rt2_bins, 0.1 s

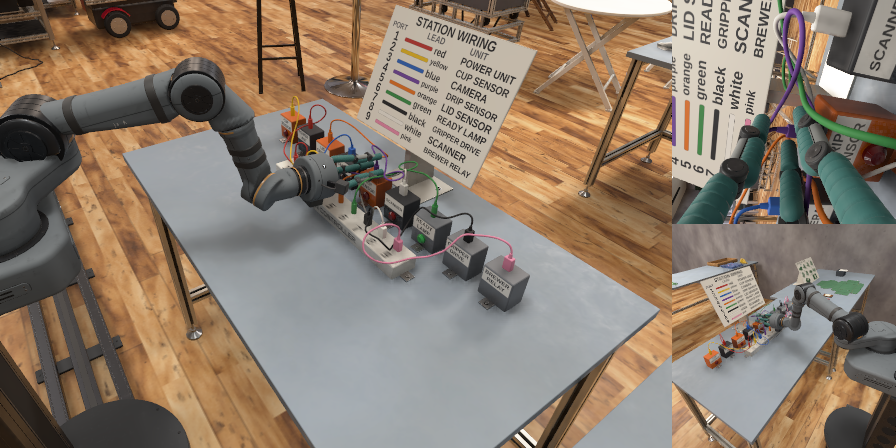R 806 -46 108, 99 0 -14, -9 -82 -57, 27. Base. Camera 180 -791 694, 45 65 -62, 82 -57 0

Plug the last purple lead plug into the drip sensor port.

0 120 128 130 128 128 128 200 128 128 128
